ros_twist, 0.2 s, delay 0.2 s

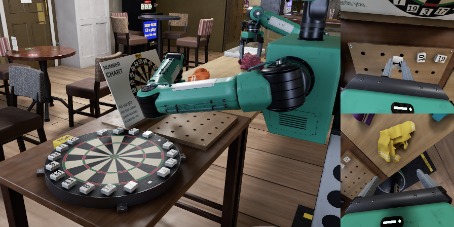R 392 -480 252, -1 0 -100, -48 -88 0, 110. L 595 -58 61, 0 0 -100, -11 -99 0, 25. Base. Camera -64 1085 545, 47 -80 -37, -86 -52 2

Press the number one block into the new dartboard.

right_twist: {linear: {x: 0.000, y: 0.000, z: 0.000}, angular: {x: 0.00, y: 0.00, z: 0.00}}
right_gripper: {position: 0.110}
left_twist: {linear: {x: 0.018, y: 0.210, z: 0.011}, angular: {x: 0.03, y: 0.02, z: -0.70}}
left_gripper: {position: 0.000}
cmd_vel: {linear: {x: 0.000, y: 0.000}, angular: {z: 0.00}}
